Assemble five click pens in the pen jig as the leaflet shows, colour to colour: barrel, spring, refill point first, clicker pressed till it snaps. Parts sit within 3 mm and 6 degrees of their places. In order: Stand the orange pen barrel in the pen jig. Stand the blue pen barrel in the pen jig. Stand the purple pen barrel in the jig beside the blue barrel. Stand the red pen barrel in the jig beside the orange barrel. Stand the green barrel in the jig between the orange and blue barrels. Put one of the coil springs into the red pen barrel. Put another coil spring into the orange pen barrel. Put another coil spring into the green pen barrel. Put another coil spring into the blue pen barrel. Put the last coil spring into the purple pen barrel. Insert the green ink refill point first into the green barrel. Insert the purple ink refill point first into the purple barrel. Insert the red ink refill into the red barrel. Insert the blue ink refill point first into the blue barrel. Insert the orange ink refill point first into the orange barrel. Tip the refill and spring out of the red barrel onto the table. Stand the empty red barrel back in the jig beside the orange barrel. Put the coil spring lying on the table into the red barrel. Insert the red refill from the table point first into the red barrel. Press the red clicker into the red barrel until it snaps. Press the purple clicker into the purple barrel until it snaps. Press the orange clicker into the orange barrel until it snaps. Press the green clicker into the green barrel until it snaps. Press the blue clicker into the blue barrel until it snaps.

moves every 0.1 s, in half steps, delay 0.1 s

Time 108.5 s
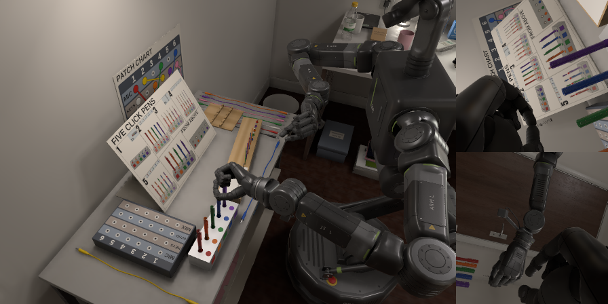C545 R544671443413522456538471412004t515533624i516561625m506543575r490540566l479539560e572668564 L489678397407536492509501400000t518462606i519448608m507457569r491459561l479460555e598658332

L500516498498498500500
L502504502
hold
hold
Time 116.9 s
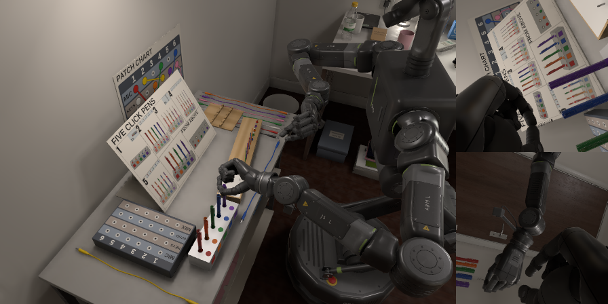C545 R544671443413522456537471412004t515533624i516561625m506543575r490540566l479539560e572668564 L492682403408536488513500401000t518462607i520448608m507457569r490460561l478460556e596660333

hold
hold
L502500502499500504500
L502502502501500506500
L503502505503500506500
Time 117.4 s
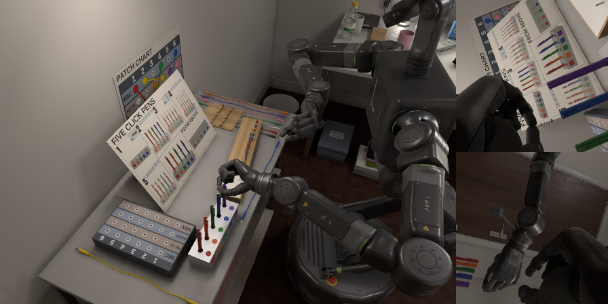C545 R544671443413522456537471412004t515533624i516561625m506543575r490540566l479539560e572668564 L492682403407535488513500401000t518462607i520448608m507457569r490460561l478460556e596660333

L503502505
L504504503501500504500
L502510502500500502500
L502512502
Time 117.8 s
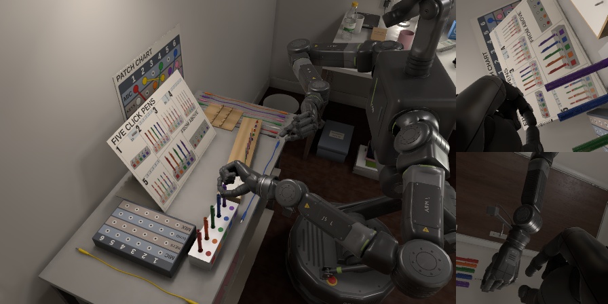C545 R544671443413522456538471412004t515533624i516561625m506543575r490540566l479539560e572668564 L492683403406532489513502401000t518462607i520448608m507457569r490460561l478460556e597662333

L502512502
L502514500
L502516500
hold
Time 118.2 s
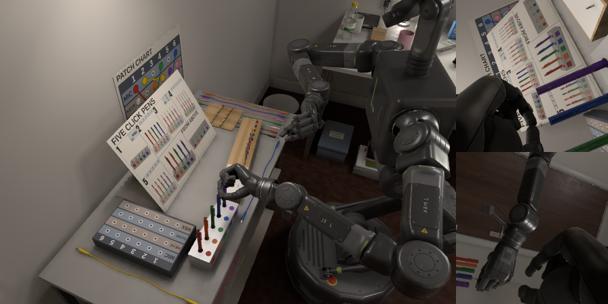C545 R544671443413522456538471412004t515533624i516561625m506543575r490540566l479539560e572668564 L492687403406532489513502401000t518462607i520448608m507457569r490460561l478460556e597663333

hold
L502498502
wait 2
L502500502t500499499i500501499
L502502502t499500500i500501500
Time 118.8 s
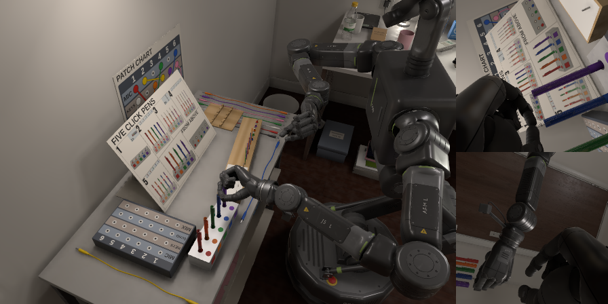C545 R544671443413522456538471412004t515533624i516561625m506543575r490540566l479539560e572668564 L492688403406532489513502401000t518462607i520448608m507457569r490460561l478460556e597664333

Lt500501500i500499500
Lt500502500i500498500
Lt500503500i500497500
Lt500506500i499492500m500500502r500500502l500500501
